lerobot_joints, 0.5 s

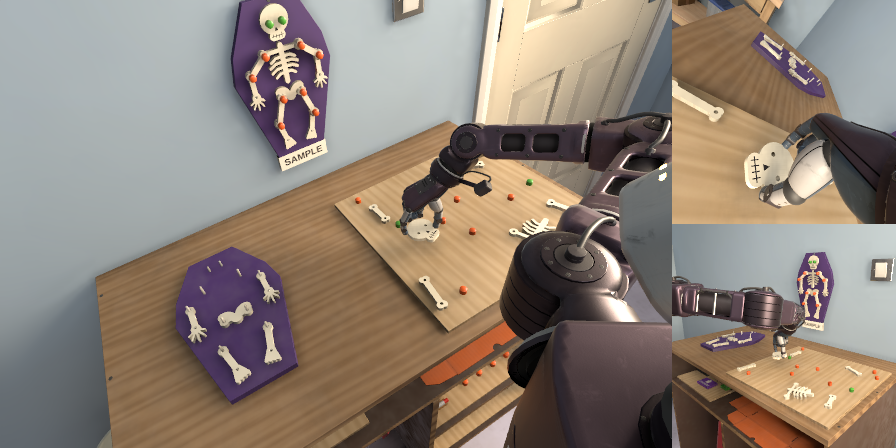R joints 92 135 -103 110 113 -53 -51, 184 -495 56, -1 0 -100, 97 26 0, 34, tips 13 7 105, 13 71 106, 5 37 55, -8 35 49, -18 34 45. Torso joints 608. Base. Camera 218 84 640, 17 -70 -69, -99 -11 -13
{"j1.pos": 91.5, "j2.pos": 134.7, "j3.pos": -103.0, "j4.pos": 110.4, "j5.pos": 112.8, "j6.pos": -52.7, "j7.pos": -50.6, "grip.pos": 43, "thumb_x.pos": 12.7, "thumb_y.pos": 6.7, "thumb_z.pos": 104.7, "index_x.pos": 13.0, "index_y.pos": 70.6, "index_z.pos": 105.6, "middle_x.pos": 5.4, "middle_y.pos": 37.0, "middle_z.pos": 55.4, "ring_x.pos": -8.3, "ring_y.pos": 35.0, "ring_z.pos": 49.2, "little_x.pos": -18.3, "little_y.pos": 34.3, "little_z.pos": 44.7, "t1.pos": 607.7, "forward.pos": 0.0, "left.pos": 0.0, "turn_left.pos": 0.0}

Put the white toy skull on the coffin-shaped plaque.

{"j1.pos": 84.5, "j2.pos": 115.6, "j3.pos": -92.7, "j4.pos": 111.7, "j5.pos": 100.2, "j6.pos": -46.4, "j7.pos": -17.8, "grip.pos": 24, "thumb_x.pos": 12.7, "thumb_y.pos": 12.2, "thumb_z.pos": 104.7, "index_x.pos": 12.9, "index_y.pos": 65.6, "index_z.pos": 105.6, "middle_x.pos": 5.4, "middle_y.pos": 37.0, "middle_z.pos": 56.4, "ring_x.pos": -8.3, "ring_y.pos": 34.9, "ring_z.pos": 50.3, "little_x.pos": -18.0, "little_y.pos": 33.8, "little_z.pos": 45.0, "t1.pos": 609.6, "forward.pos": -0.1, "left.pos": -0.2, "turn_left.pos": 0.0}
